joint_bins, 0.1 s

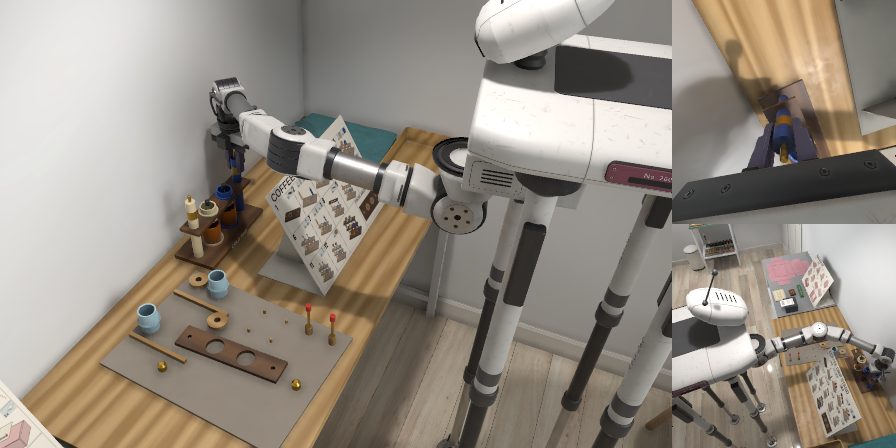R joints -3 97 104 55 76 83 58, 854 -271 168, 0 0 -100, -95 31 0, 24. Torso joints 685. Base. Camera 217 1004 1126, 20 -74 -64, -96 -28 1

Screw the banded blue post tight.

129 127 127 127 131 130 169 0 128 128 128 128
